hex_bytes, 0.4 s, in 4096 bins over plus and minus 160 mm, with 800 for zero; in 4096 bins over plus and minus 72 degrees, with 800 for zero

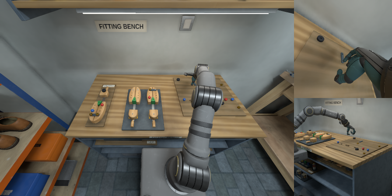R 361 537 617, 0 100 -1, 47 1 88, 17, tips 14 19 91, 14 60 91, 5 36 62. Base. Head 0 49. Camera 622, 0 76 65, 100 0 0

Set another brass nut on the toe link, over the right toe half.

76D8688557F98057C6C91800800800800800800800800800800800800800800
